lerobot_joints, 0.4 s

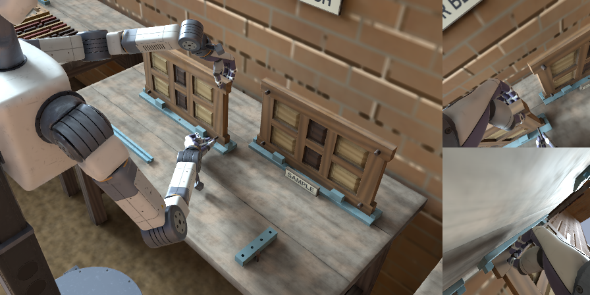R joints 15 21 -42 83 23 -13 -104, 614 -73 41, 99 -1 -13, -5 90 -44, 5, tips 15 34 125, 23 54 125, 7 56 126, -10 43 56, -22 42 51. L joints 74 2 -68 69 39 -77 60, 666 -96 284, -1 -14 -99, -100 7 0, 21, tips 16 -28 125, 21 -64 125, 4 -64 125, -12 -64 121, -27 -64 109. Torso joints 740. Base. Camera -273 -920 1098, 56 50 -66, 67 -74 1
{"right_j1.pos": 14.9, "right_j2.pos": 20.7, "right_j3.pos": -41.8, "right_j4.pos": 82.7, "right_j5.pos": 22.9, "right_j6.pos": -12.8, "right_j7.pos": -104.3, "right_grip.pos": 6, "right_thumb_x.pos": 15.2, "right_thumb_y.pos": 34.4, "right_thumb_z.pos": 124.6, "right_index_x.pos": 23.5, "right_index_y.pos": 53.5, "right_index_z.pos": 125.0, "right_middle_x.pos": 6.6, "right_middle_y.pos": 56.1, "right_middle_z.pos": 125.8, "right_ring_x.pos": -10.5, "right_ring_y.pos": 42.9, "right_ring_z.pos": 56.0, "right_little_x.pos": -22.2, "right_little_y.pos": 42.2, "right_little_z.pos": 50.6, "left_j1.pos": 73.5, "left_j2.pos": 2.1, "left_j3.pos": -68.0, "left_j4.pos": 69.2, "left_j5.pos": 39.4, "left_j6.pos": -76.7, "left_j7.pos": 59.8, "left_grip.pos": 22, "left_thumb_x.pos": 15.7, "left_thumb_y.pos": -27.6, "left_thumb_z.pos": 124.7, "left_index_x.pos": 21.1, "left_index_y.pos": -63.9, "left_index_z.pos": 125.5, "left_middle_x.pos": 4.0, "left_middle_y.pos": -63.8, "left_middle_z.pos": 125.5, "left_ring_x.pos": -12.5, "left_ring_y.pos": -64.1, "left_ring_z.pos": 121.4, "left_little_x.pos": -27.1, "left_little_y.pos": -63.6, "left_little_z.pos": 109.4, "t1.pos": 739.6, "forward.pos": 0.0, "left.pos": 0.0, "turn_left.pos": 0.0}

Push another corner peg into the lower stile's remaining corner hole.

{"right_j1.pos": 16.0, "right_j2.pos": 20.8, "right_j3.pos": -42.5, "right_j4.pos": 81.7, "right_j5.pos": 23.6, "right_j6.pos": -12.5, "right_j7.pos": -104.1, "right_grip.pos": 0, "right_thumb_x.pos": 15.3, "right_thumb_y.pos": 48.0, "right_thumb_z.pos": 120.5, "right_index_x.pos": 22.9, "right_index_y.pos": 50.2, "right_index_z.pos": 123.8, "right_middle_x.pos": 5.6, "right_middle_y.pos": 47.6, "right_middle_z.pos": 121.8, "right_ring_x.pos": -10.7, "right_ring_y.pos": 43.1, "right_ring_z.pos": 56.0, "right_little_x.pos": -21.8, "right_little_y.pos": 42.3, "right_little_z.pos": 50.4, "left_j1.pos": 73.6, "left_j2.pos": 1.8, "left_j3.pos": -68.0, "left_j4.pos": 68.6, "left_j5.pos": 39.4, "left_j6.pos": -76.6, "left_j7.pos": 59.7, "left_grip.pos": 7, "left_thumb_x.pos": 17.5, "left_thumb_y.pos": -42.6, "left_thumb_z.pos": 120.7, "left_index_x.pos": 20.8, "left_index_y.pos": -58.7, "left_index_z.pos": 124.2, "left_middle_x.pos": 4.5, "left_middle_y.pos": -58.5, "left_middle_z.pos": 123.7, "left_ring_x.pos": -12.2, "left_ring_y.pos": -62.4, "left_ring_z.pos": 121.3, "left_little_x.pos": -27.3, "left_little_y.pos": -62.8, "left_little_z.pos": 109.3, "t1.pos": 739.6, "forward.pos": 0.0, "left.pos": -0.1, "turn_left.pos": 0.0}
